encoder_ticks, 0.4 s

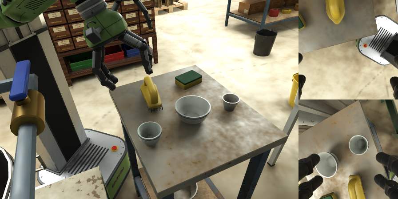R joints -1 -36 90 62 144 114 -60, 524 -182 1031, 38 4 -93, -85 -39 -36, 80, tips 18 -48 147, 18 48 147, -18 48 147, -18 -48 147. L joints -11 -52 93 78 109 164 147, 369 126 1033, 2 -7 -100, -88 -48 2, 126, tips 18 74 147, 18 -74 147, -18 -74 147, -18 74 147. Torso joints 784. Camera 755 -563 1284, -35 72 -60, 92 38 -8
2037,1635,3077,2748,3686,3350,1370,80,18,-48,147,18,48,147,-18,48,147,-18,-48,147,1922,1461,3107,2941,3292,3918,3721,126,18,74,147,18,-74,147,-18,-74,147,-18,74,147,784

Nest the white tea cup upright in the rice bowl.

2034,1685,3072,2676,3740,3238,872,80,18,-48,147,18,48,147,-18,48,147,-18,-48,147,1922,1460,3107,2941,3292,3918,3721,126,18,74,147,18,-74,147,-18,-74,147,-18,74,147,784
